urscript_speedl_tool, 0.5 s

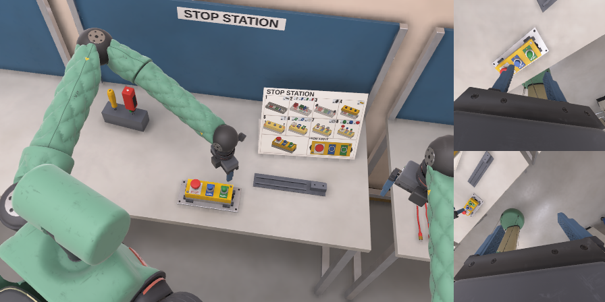R 441 877 424, 0 100 0, 80 0 -59, 110. L 12 1304 759, 0 100 0, 54 0 -84, 60. Base. Camera 1525, 1 84 54, 100 -2 0

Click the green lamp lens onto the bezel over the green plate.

halt
